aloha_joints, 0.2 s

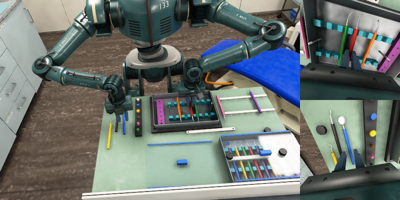R joints 61 46 -84 119 66 -87 70, 356 -156 888, -1 0 -100, -6 100 0, 24. L joints 84 45 -115 130 -113 71 90, 298 155 885, 0 0 -100, -1 -100 0, 9. Torso joints 454. Base. Camera 979 5 1647, -69 -3 -72, 4 100 -8
[1.469, 0.788, -2.006, 2.273, -1.969, 1.240, 1.563, 0.08, 1.070, 0.797, -1.463, 2.081, 1.152, -1.520, 1.214, 0.22, 0.454, 0.000, 0.000, 0.000]

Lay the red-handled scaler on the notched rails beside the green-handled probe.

[1.449, 0.783, -2.015, 2.258, -1.993, 1.228, 1.563, 0.00, 1.042, 0.792, -1.480, 2.059, 1.117, -1.490, 1.197, 0.22, 0.454, 0.000, 0.000, 0.000]
